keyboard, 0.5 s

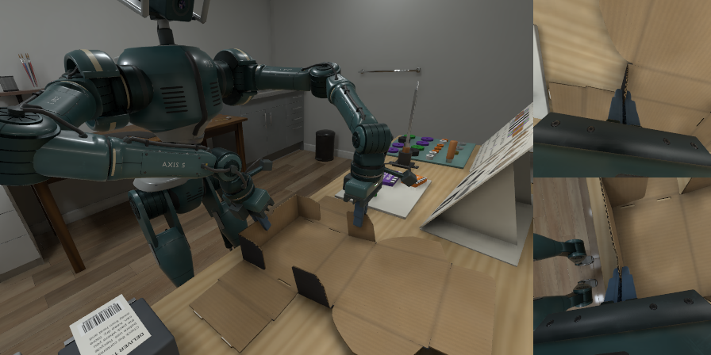R -26 371 537, 35 90 26, 76 -11 -65, 3. L 208 365 526, -2 100 3, -66 1 -75, 2. Base. Camera 1224, -2 41 91, 100 5 0

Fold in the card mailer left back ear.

R> x2 L> a15 r6 w14 k13 l15 x2
